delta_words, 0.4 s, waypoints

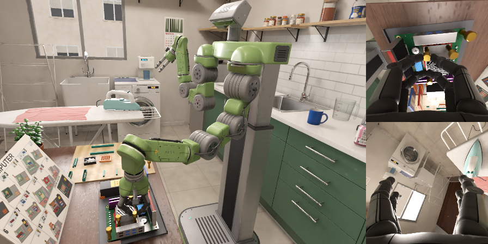R -128 150 1650, -45 62 64, -54 39 -75, 126, tips 18 -74 147, 18 74 147, -18 74 147, -18 -74 147. L -146 543 612, -7 98 18, -97 -2 -24, 11, tips 19 13 146, 18 -14 146, -18 -5 143, -18 5 143. Base. Camera 1381, 1 34 94, 100 -4 0

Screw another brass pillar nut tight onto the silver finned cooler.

R right 0t500500500m500500500r500500500 L right 5 cw 16 close 11t500476487i500535480m500524485r500476485 B500500500
